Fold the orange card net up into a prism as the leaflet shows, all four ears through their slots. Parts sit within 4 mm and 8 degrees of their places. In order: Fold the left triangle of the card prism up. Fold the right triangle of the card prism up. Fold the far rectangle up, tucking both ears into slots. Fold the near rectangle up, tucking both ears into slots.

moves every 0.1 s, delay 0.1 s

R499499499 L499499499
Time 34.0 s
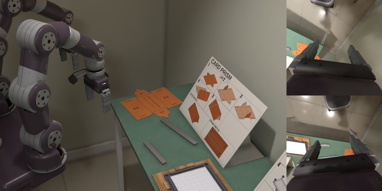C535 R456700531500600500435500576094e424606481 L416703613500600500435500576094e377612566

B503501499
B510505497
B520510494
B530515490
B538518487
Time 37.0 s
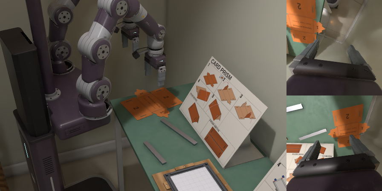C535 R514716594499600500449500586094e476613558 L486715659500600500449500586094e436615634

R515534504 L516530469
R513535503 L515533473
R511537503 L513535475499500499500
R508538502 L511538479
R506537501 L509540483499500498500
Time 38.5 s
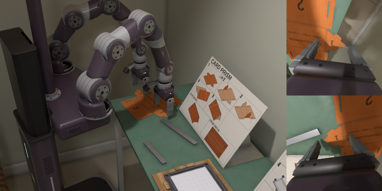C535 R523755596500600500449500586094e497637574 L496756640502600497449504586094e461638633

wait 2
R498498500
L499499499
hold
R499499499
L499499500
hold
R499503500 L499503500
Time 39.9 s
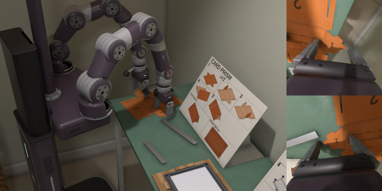C535 R523761596500600500449500586093e499641576 L496762640505600491448510585094e463642635

L503498495
R499503499 L502494497501500500500
L502490497502500501500
L502487496502500501500
L503485494502500501500
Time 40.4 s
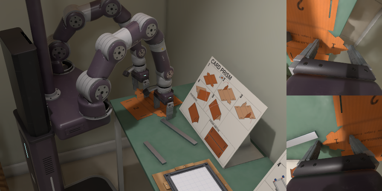C535 R523761596500600501449499586093e499641576 L497759639504600493448508585094e462639633

L504484492503500502500
L506483490
L507484488
L508487487
L508488486
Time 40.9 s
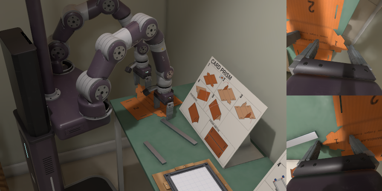C535 R523761596500600501449499586093e499641576 L499751635502600497448504585094e461634628

L508489486498500499500
L507489488496500498500
L506490489494500496486
L505492490492500494500
L506496490489501494479
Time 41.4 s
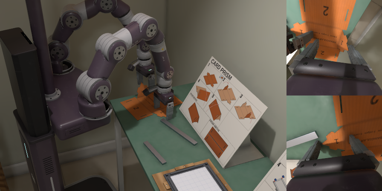C535 R523761596499600501449499586093e499641576 L503745628506599490448512585080e458632627

L506501490488501493500
L505506490488500493481
L504511492488500492500
L505514492488500492482
L506515491489500493500
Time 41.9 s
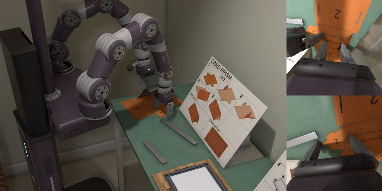C535 R523761596499600501449499586093e499641576 L506749623518593469452536580029e459637632

L506515491492500495500
L504515492495499496500
L502513494
L500510497
L499506499
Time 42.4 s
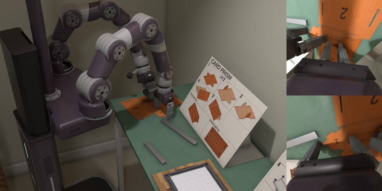C535 R523761596499600501449499586093e499641576 L509757619525588460454547575025e461645633

hold
hold
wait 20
L499500500
L498493502504500503500
L496486504508501506500
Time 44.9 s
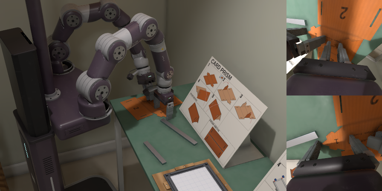C535 R523761596499600501449499586093e499641576 L509757619524589461454546576025e461644632

L493481508512501508500
L491481511514500509500
L490484514515500509500
L489488517515500509500
L487495520516500510500
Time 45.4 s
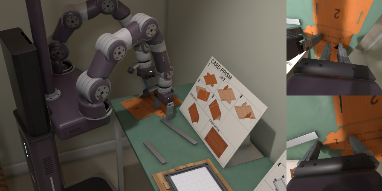C535 R523761596499600501449499586093e499641576 L505748625511598482450521584025e460633627

L486501522516500510500
L488502520510500506500
L490501516
L493500511
L495499507
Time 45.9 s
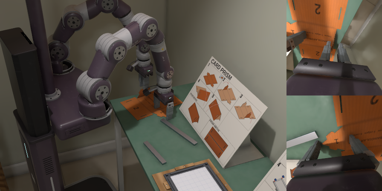C535 R523761596499600501449499586093e499641576 L499748634501600499448501586025e460633628

L497499504
L498500502501499500540
L499500501501500500540
L499499500500500500540
L499499500500500500533
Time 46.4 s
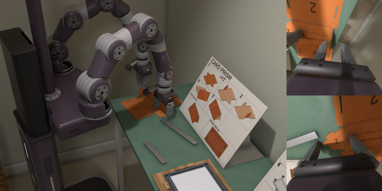C535 R523761596499600501449499586093e499641576 L499748636501600500448500586065e460632628

hold
hold
hold
hold
L495514508
R499502499 L491528515
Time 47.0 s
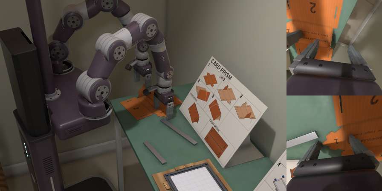C535 R523761596500600501449499586094e499641576 L498750637500600500448500586094e461634629

R499499500500500501500 L493529512
R499495500502500502500 L496523505
R500498500 L499516500
R499503499 L499511499
R497503502 L499506499
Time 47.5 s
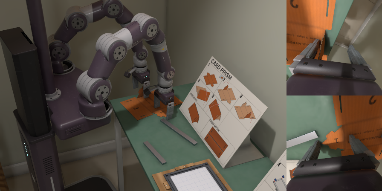C535 R523761596498600503449496586094e500640575 L496761640501600500448501586093e465641632

R496501505
R496499505
R498495503
R497489503
R497484505
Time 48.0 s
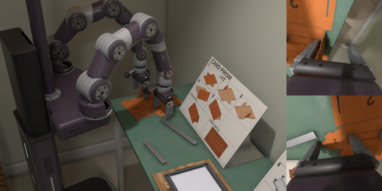C535 R522759597498600502449497586094e499639576 L496761640501600499448502586092e465641633

R496482507
R495483508
R499491502
R503502495
R505514492
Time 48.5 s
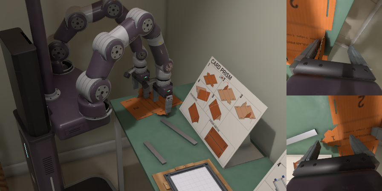C535 R522753598498600502449497586094e497635574 L496761640501600499448502586093e465641633

R504521492
R500517497
R498508502
R497502504
R497499504
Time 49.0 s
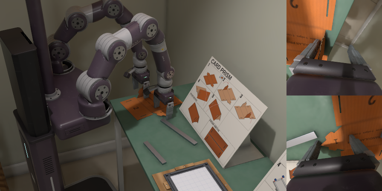C535 R522760597498600503449496586094e500641576 L496761640501600499448502586093e465641633

R497493504
R497486504
R495482506
R494482508
R493483510
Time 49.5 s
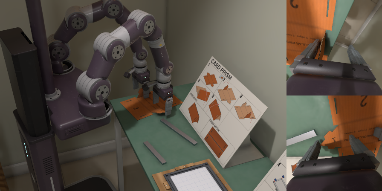C535 R521753599498600502449497586094e496636575 L496761640501600499448502586093e465641633

R492485512
R491487514
R491489513
R492490512503500502500
R494490511506500503486
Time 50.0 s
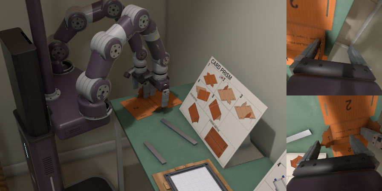C535 R517747606497600504449495586094e491632576 L496761640501600499448502586093e465641633

R494491509508499505500
R493494509509500506482
R493499510511500507500
R494504510512500507481
R494509509512500507500
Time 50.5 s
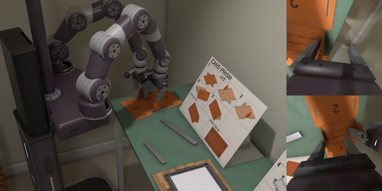C535 R513745612487597521450475583043e492632573 L496761640501600499448502586093e465641633

R495513508512500507482
R494515509512500507500
R494516510510500506500
R494516508507500504500
R496514505504500502500
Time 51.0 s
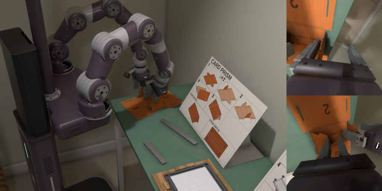C535 R511753617477589538454455576025e498641573 L496761640501600499448502586093e465641633

R497511502
R498507501
R498504500
hold
R499502500500500501500
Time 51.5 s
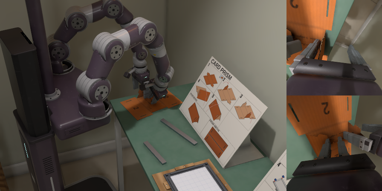C535 R510756618476589540454454576025e499644574 L496761640501600499448502586093e465641633

hold
hold
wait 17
R499501499499500500500
R500494498496500498500
R502486495492500495500
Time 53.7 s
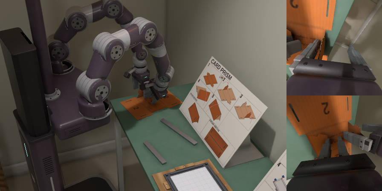C535 R510756617477590537454456577025e498643574 L496761640501600499448502586093e465641633

R504482491489500493500
R506482487486500492500
R509484485485500491500
R510487483485500491500
R512494480484500490500
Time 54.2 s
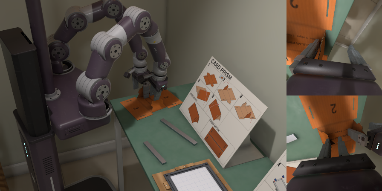C535 R514747610491598515449483584025e492632575 L496761640501600499448502586093e465641633

R513501479485500490500
R512502481490500494500
R510501484
R507500489
R504499493
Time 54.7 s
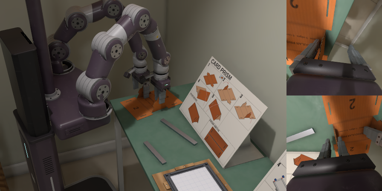C535 R520747602499600500449499586025e493631575 L496761640501600499448502586093e465641633

R502499496
R500500498500500499540
R500500499500500499540
R500499499500500500540
R500499500500500500529
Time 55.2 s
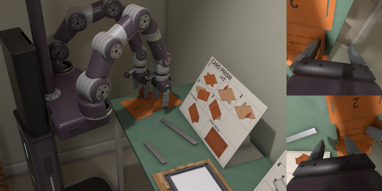C535 R520747601500600500449500586073e493631575 L496761640501600499448502586093e465641633

hold
hold
R499500499
hold
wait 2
R501495500500494500500 L499499499501505501500
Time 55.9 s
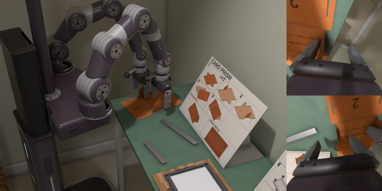C535 R520747601500600500449500586094e493631575 L496761640501600499448502586093e465641633

R502491500500489501500 L500493498501511501500
R502488501500485501500 L500486496501515501500
R503487503500483500500 L500483496501517500500
R504488505500482500500 L501482496501518500500
R506490508500482501500 L501482496500518500500
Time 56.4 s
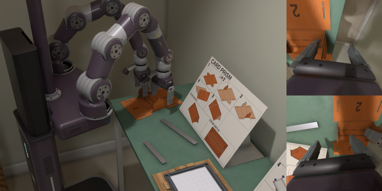C535 R522742602499600500429500571094e491629573 L497756639501600499471501596094e462637630

R507493509500482501500 L501482496500518500500
R507495510500482500500 L501483496500518500500
R507496511500482500500 L501483495500518500500
R507498511501482501500 L500483494500518500500
R507500511501482501500 L499483493500518501500
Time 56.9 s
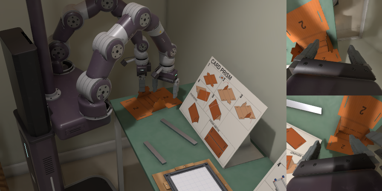C535 R526739607498600499409499542094e493631575 L498746636501600499505501600094e458630628

R507502512500482500500 L499484493500518501500
R507503512500482500500 L498485491500518500500
R507504511501482500476 L496487489500518500486
R506504510501482500500 L493490487500518500500
R506505510500482500500 L492493486500518500500
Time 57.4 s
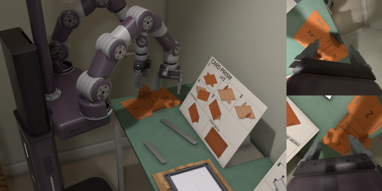C535 R530741614497600499400497508070e496636579 L497739632500600500539500592081e454625624

R506506511500483500500 L491497485500518500500
R506507510501482501500 L490500485500518500500
R505508509501482501500 L489502485500518500500
R505508509501482500500 L490503485499518500500
R505508509501482500500 L489504485499518501500
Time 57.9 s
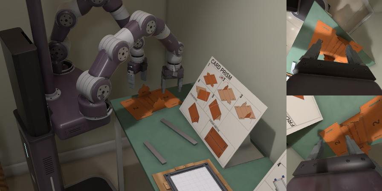C535 R534745619496600498403495474070e499643584 L492738624500600500568500573080e451623620

R505509509500483500500 L490504487500517500500
R503508507500486500500 L492504489500514500500
R502506504501489500500 L493503491500511500500
R501503502501494500500 L495501495500506500500
L497500498
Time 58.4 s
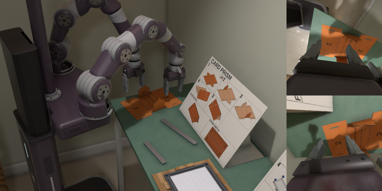C535 R536750623496600497414495450070e501648586 L488740618500600500585500553080e451623617

R499499500500499499500 L499500499
L499500499500500500500
R500499500500500500500
hold
L500499500
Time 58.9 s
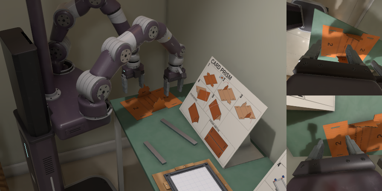C535 R536750623496600497414495448070e501648586 L487741617500600500585500552080e451624617

R499501499 L500501500
R498507499 L499515500500501500500
R498514499500501500500 L499529499
R499517499 L500535500
R500516499 L500533500
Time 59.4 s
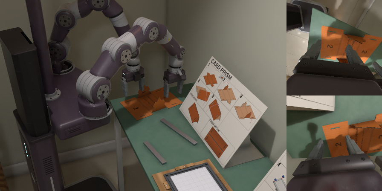C535 R536754623496600497414495449070e502651587 L488749617499600500586501551080e457631617

R499513499 L499527500
R499510499 L498520499
R499508500 L498515499
R498506499 L499511500
R495503498 L499506500
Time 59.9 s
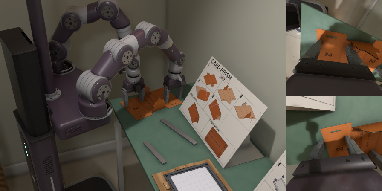C535 R536760623496600497414495449070e503655588 L488761617500600500586500551079e463638617

R493502496 L499506500
R494499496
R496494497
R495487497
R493483496
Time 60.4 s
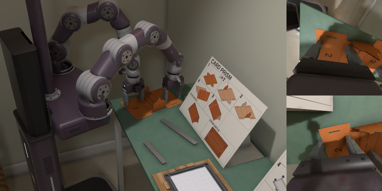C535 R535759622497600498414497449071e502652587 L488761617500600500586500551079e463638617

R491481495
R490481494
R497491498499500502500
R505503503
R508517505
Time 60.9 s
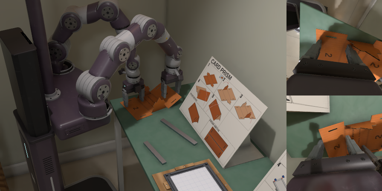C535 R534752621497600498414496449070e501648586 L488761617500600500586500551079e463638617

R507526504
R502521502
R498510499
R495502497
R494498496
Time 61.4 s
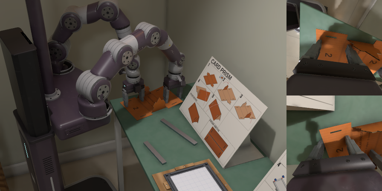C535 R535760622496600497414495449070e503654588 L488761617500600500586500551079e463638617

R495491497
R494484496
R491480495
R489479494
R487480492
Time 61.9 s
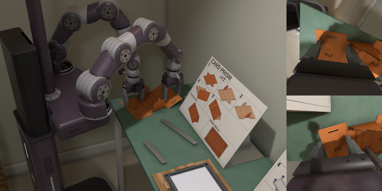C535 R533753621497600498414496449071e500646586 L488761617500600500586500551079e463638617

R485482491
R483486490
R482488489
R483489490499500503500
R485490491498500504488
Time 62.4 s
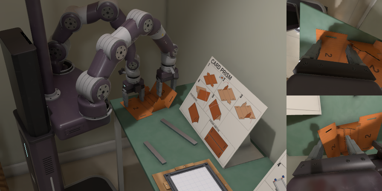C535 R525745616496600498414496449070e494637582 L488761617500600500586500551079e463638617

R486493491497500504500
R486495491497500505477
R487500492497500504500
R490504494498500503490
R490505494
